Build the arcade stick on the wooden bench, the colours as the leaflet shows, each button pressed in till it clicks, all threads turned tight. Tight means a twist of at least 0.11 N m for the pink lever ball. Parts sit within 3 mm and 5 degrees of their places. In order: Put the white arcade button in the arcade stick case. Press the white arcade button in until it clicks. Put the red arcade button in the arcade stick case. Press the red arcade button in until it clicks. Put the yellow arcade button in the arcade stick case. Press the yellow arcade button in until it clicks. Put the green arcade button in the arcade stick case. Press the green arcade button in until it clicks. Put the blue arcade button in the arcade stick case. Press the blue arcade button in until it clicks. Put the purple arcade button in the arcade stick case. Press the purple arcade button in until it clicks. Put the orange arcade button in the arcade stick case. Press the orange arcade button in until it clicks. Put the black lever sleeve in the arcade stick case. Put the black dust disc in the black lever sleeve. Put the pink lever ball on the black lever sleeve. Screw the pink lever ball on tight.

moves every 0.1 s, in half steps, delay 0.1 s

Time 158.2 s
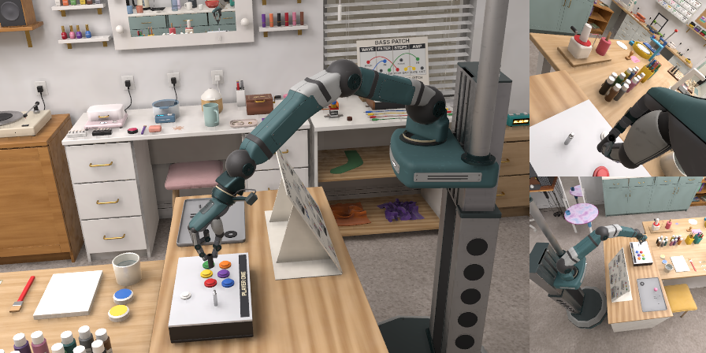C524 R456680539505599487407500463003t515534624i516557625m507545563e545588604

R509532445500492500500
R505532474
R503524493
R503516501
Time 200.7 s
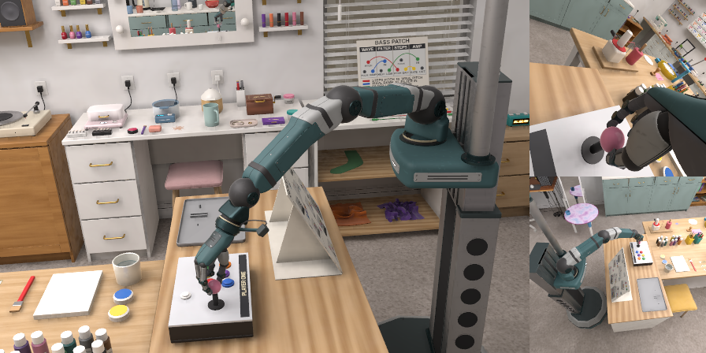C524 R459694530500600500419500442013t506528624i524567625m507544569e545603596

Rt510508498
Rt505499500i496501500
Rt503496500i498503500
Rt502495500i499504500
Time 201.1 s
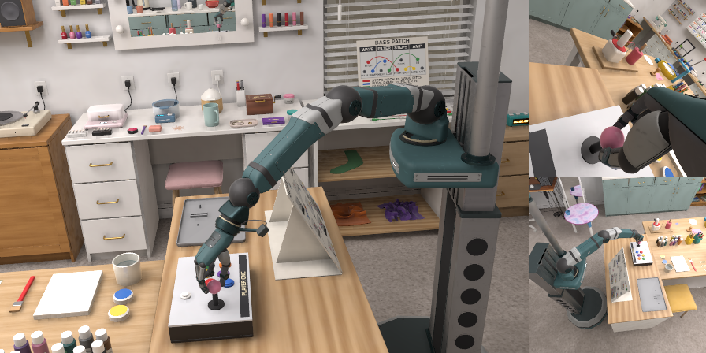C524 R458694530500600500419500442017t516525624i515570625m507544569e545603596

Rt497496500i502503500
Rt489499500i510500500
Rt482505500i517495500
Rt482509500i518492500
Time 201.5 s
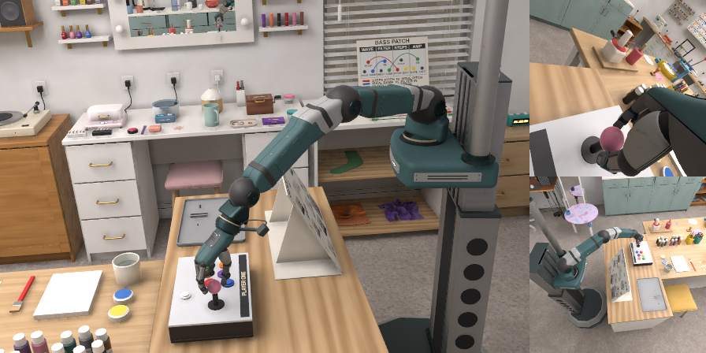C524 R459694530500600500419500442023t513521624i518573625m507544569e545603596

Rt489510499i510491499
Rt498510499i501491499
Rt506510499i495490498
Rt508509499i494491498
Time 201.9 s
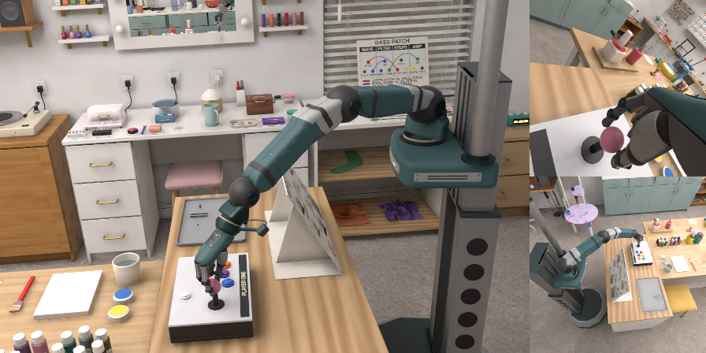C524 R459694530500600500419500442008t496531624i534563625m507544569e545603596

Rt508505500i495494498
Rt508504500i494495498
Rt509503500i493495498
Rt511503499i492495498
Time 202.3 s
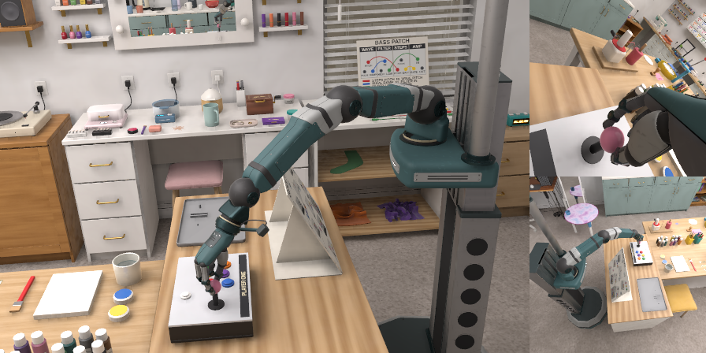C524 R459694530500600500419500442007t500532624i531563625m507544569e545603596

Rt512504499i492495498
Rt513505498i492494498
Rt512506498i492493498
Rt511508498i493492498
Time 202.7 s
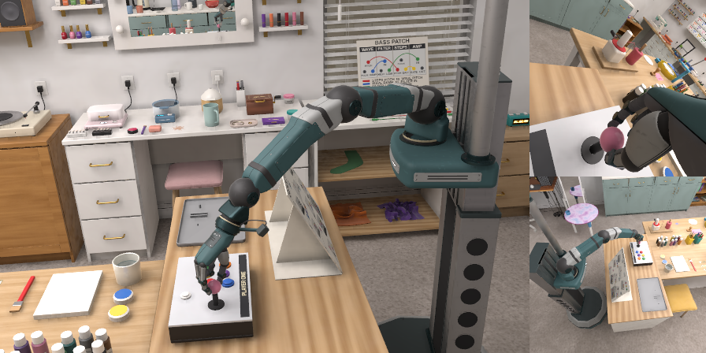C524 R459694530500600500419500442014t508527624i523568625m507544569e545603596

Rt509509498
Rt504498500i497502500
Rt502495500i499505500
Rt499495500i500504500
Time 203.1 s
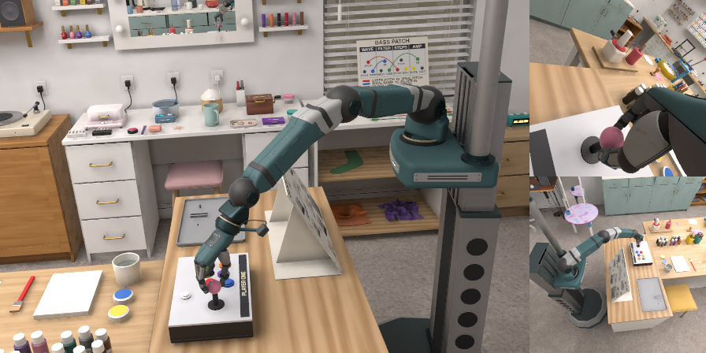C524 R458694530500600500419500442017t517525624i515570625m507544569e545603596

Rt492497500i507502500
Rt484502500i514497500
Rt481507500i518493500
Rt486510499i513491499
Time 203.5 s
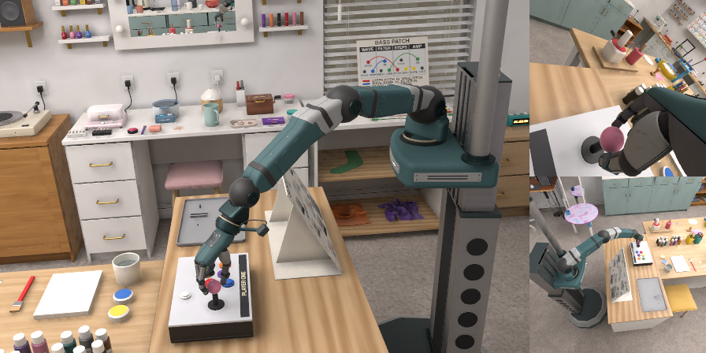C524 R459694530500600500419500442023t509521625i521573626m507544569e545603596

Rt495510499i505491499
Rt504510499i498490498
Rt507510500i494490498
Rt508506501i495493499
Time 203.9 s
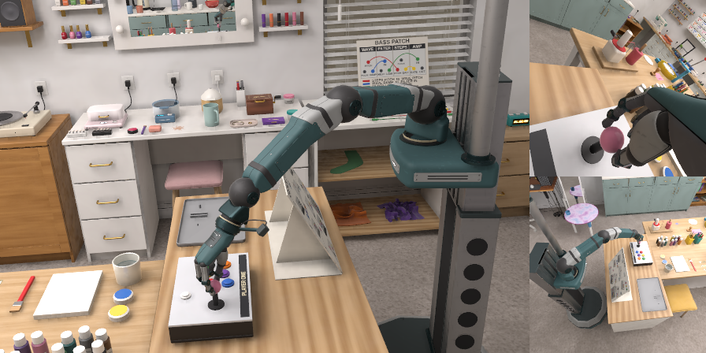C524 R459694530500600500419500442006t497532624i533562625m507544569e545603596

Rt508504500i495494498
Rt509504499i494495498
Rt510503499i492496498
Rt511503499i491496498
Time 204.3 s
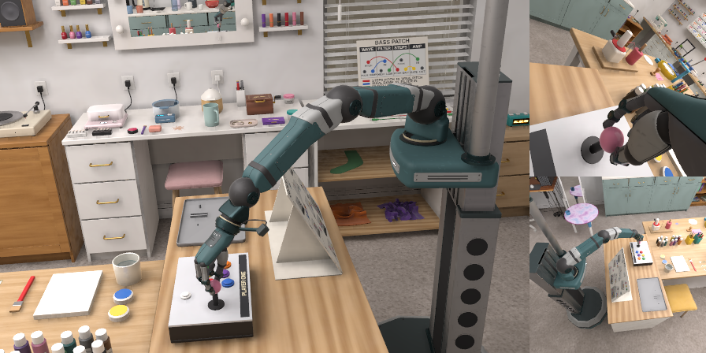C524 R459694530500600500419500442007t500532624i531563625m507544569e545603596

Rt512504499i491495498
Rt512506498i491493498
Rt512507498i493492498
Ri495491498
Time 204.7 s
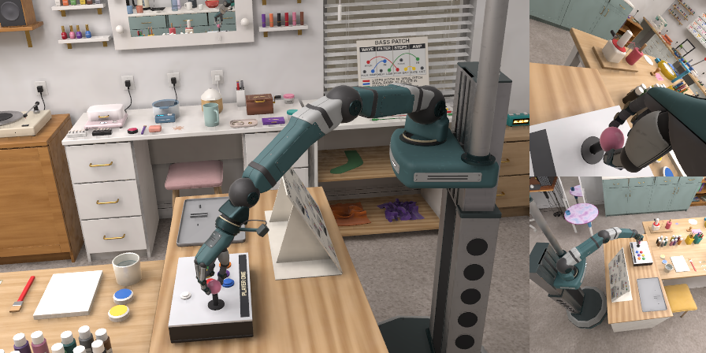C524 R459694530500600500419500442015t510526625i520568626m507544569e545603596

Rt505499500i497501500
Rt502496500i498504500
Rt501495500i499504500
Rt496496499i504503499
